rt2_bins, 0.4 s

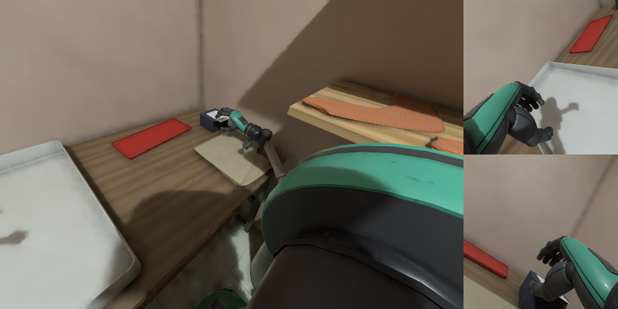R 573 -542 924, 86 13 -50, 50 7 87, 44, tips 15 17 125, 21 76 125, 4 76 125, -12 77 121, -28 79 109. L 516 218 1013, 18 -7 -98, -90 38 -19, 45, tips 15 -17 125, 21 -77 125, 4 -77 125, -13 -78 122, -27 -79 109. Base. Head -48 34. Camera 124 -66 1284, 46 -61 -64, -74 -67 11

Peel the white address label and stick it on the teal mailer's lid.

0 136 91 116 128 129 107 141 128 128 128 128 128 128 128 128 128 128 128 128 128 128 128 128 128 128 128 128 128 136 128 128 128 128 128 128 128 128 128 128 128 128 128 128 128 128 128 128 128 128
